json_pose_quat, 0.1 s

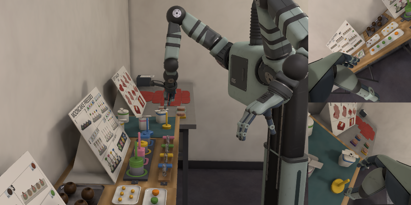R 306 -411 113, 12 -6 -99, -43 -90 0, 58, tips 13 4 104, 20 75 105, 6 75 105, -8 34 55. L 307 470 273, 0 0 -100, -100 0 0, 81, tips 13 10 103, 18 -89 104, 3 -89 105, -11 -90 102. Base. Camera 805 1329 625, -23 -94 -26, -97 25 -2
{"right": {"position": [0.306, -0.411, 0.113], "rotation": [0.016, 0.973, -0.222, 0.068], "gripper": 0.058, "thumb": [0.013, 0.004, 0.104], "index": [0.020, 0.075, 0.105], "middle": [0.006, 0.075, 0.105], "ring": [-0.008, 0.034, 0.055]}, "left": {"position": [0.307, 0.470, 0.273], "rotation": [0.001, 0.707, -0.707, 0.000], "gripper": 0.081, "thumb": [0.013, 0.010, 0.103], "index": [0.018, -0.089, 0.104], "middle": [0.003, -0.089, 0.105], "ring": [-0.011, -0.090, 0.102]}, "base": [0.000, 0.000, 0.000]}

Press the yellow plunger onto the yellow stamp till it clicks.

{"right": {"position": [0.306, -0.412, 0.105], "rotation": [0.029, 0.958, -0.267, 0.100], "middle": [0.005, 0.075, 0.105], "ring": [-0.009, 0.034, 0.055]}}
